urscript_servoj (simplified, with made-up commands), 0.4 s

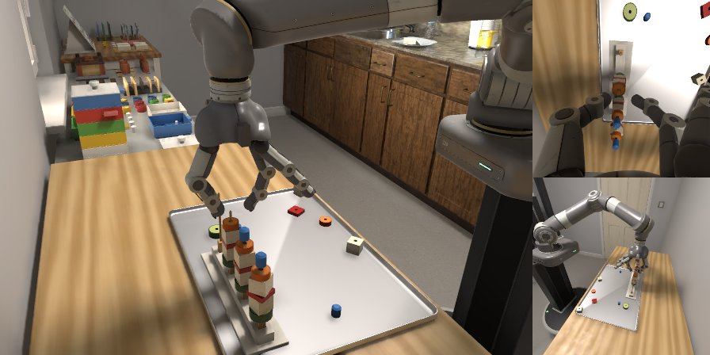R joints -53 61 -76 88 32 94 115, 655 97 176, 0 0 -100, -99 -15 0, 34, tips 0 -29 176, 30 123 158, 0 28 178, -30 123 159. Torso joints 746. Base. Camera 753 710 519, -22 -87 -44, -97 24 1
servoj([-0.9323, 1.0636, -1.3286, 1.5433, 0.5532, 1.6410, 2.0037])
rq_move(198)
set_thumb([0.000, -0.029, 0.176])
set_index([0.030, 0.123, 0.158])
set_middle([0.000, 0.028, 0.178])
set_ring([-0.030, 0.123, 0.159])
set_torso([0.746])
set_base([0.000, 0.000, 0.0000])

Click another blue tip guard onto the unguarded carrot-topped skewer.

servoj([-1.1745, 0.9918, -1.4044, 1.7333, 0.5349, 1.5997, 1.9819])
rq_move(213)
set_thumb([0.000, -0.026, 0.175])
set_index([0.030, 0.124, 0.158])
set_middle([0.000, 0.024, 0.177])
set_ring([-0.030, 0.122, 0.159])
set_base([0.000, 0.000, 0.0001])
